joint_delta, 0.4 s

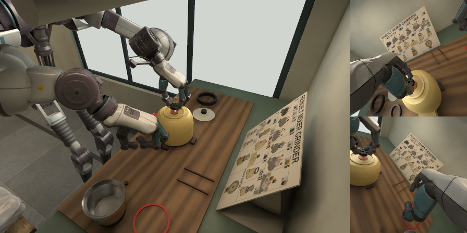R joints 124 54 -119 104 79 -38 26, 745 -215 197, 0 0 -100, 86 51 0, 22, tips 24 29 133, 25 88 135, 9 54 93. L joints 73 30 -57 114 29 -103 69, 694 44 186, 0 0 -100, -98 -17 0, 22, tips 21 -35 153, 33 -78 154, 9 -77 154. Torso joints 518. Base. Camera 1026 -507 629, -40 67 -62, 87 50 -2

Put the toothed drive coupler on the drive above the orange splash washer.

R500500500500500500500499t500500500i500500500m500500500 L491503497499491512501485t500486496i499506498m500507497
